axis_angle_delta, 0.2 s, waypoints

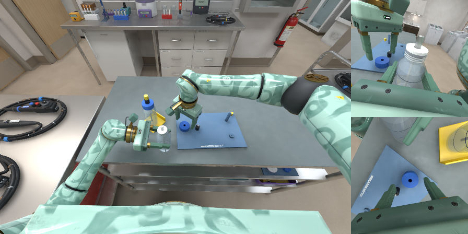R 458 -36 61, -1 1 -100, 60 80 1, 73. L 362 39 79, 0 -98 -22, -100 0 0, 57. Camera 120 2 532, 61 1 -79, 2 -100 0

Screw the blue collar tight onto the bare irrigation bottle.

right position: 0.1 0.0 -1.7; gripper: 6.8
left position: 0.0 0.0 -0.1; rotation: 0.79 0.58 0.19 0.1; gripper: 4.7
